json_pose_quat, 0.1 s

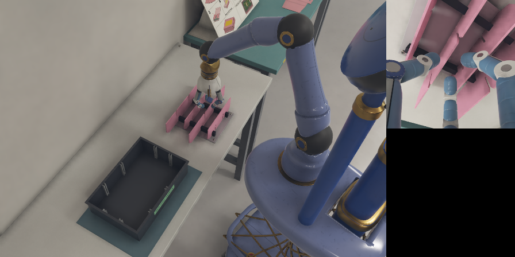R 475 20 99, 0 0 -100, 97 24 0, 31, tips 0 -24 147, 20 12 147, -20 11 147. Camera -152 764 1197, 42 -44 -79, -72 -69 0
{"arm": {"position": [0.475, 0.020, 0.099], "rotation": [0.000, 0.616, 0.788, 0.001], "gripper": 0.031, "thumb": [0.000, -0.024, 0.147], "index": [0.020, 0.012, 0.147], "middle": [-0.020, 0.011, 0.147]}}

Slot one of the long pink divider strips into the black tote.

{"arm": {"position": [0.474, 0.021, 0.082], "middle": [-0.021, 0.011, 0.147]}}
